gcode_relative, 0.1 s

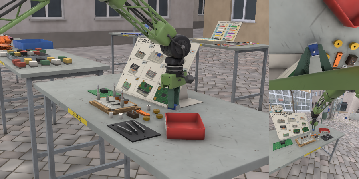R 1020 -130 879, 0 0 -100, -94 -34 0, 25. Base. Camera 264 -1069 1245, 51 83 -24, 85 -52 0

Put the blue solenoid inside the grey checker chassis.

G91 G1 X-11.0 Y12.8 Z12.9 A0.1 B0.1 C-1.2 S14.0
